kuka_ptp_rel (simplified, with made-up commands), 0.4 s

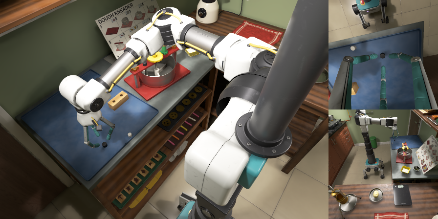R joints 87 17 -103 106 82 -78 42, 502 62 903, 0 0 -100, 67 74 0, 41, tips 0 -27 199, 23 13 199, -24 14 199. Torso joints 417. Base. Camera -32 250 1677, 42 -47 -78, -78 -63 -5

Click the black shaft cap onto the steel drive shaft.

PTP_REL {A1 -0.11, A2 -0.28, A3 -0.03, A4 -0.44, A5 0.15, A6 -0.18, A7 -0.12}
GRIP(41.1)
